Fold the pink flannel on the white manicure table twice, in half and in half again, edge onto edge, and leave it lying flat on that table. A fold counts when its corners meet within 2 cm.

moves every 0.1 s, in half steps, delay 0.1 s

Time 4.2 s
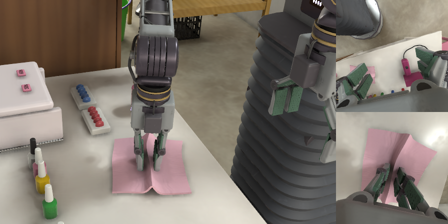C533 R502650438500600500600500506019e507575537 L559596391500600500540500408112e654556359

R498508504500500500491
hold
R501506504
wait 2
R499476506
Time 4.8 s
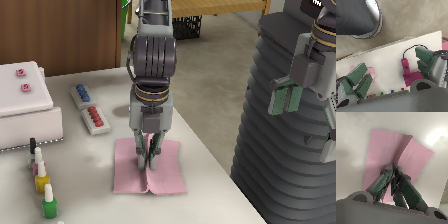C533 R501650438500600499600500506008e507575537 L559596391500600500540500408112e654556359

R496444505501500502500e496472498
R488422501499500510500e495456496 L502496503
R479420497499500517500e497454492
R460432493498502523500e501458490
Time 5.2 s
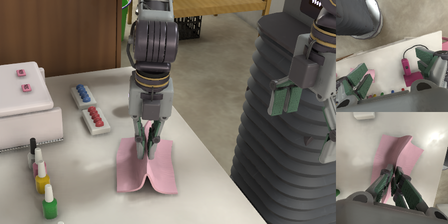C533 R499638438495600500600505506008e506566538 L559596391500600500540500408112e654556359

R443446490497500528500
R427468488497500528500
R423488489499500524500
R427496488499500520500
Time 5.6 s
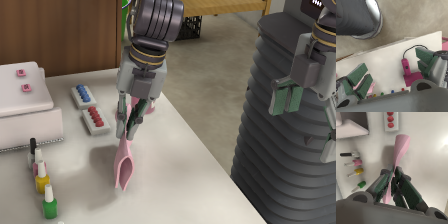C533 R485629435475597499597525505008e506561536 L560596391500600500540500408112e654556359

R442500488498500516500
R466500496499500510500
hold
hold
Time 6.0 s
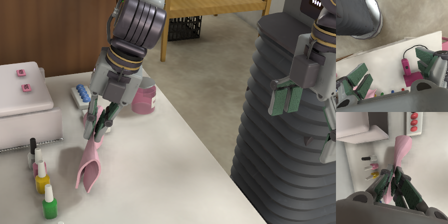C533 R474629433466594499594534505008e507561533 L559596391500600500540500408112e654556359

R502498503498500501500
hold
hold
R516504502498500516500e502492499
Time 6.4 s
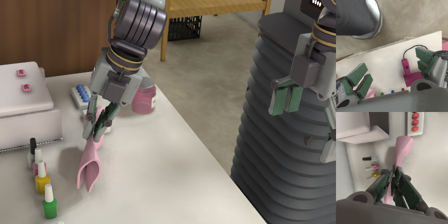C533 R474629433466594498594534505008e507561534 L560596391500600500540500408112e654556359

R532514505498500533500e501490494
R555520507498500537500e504496488
R571524505497500536500e508496480
R584530507498500533500
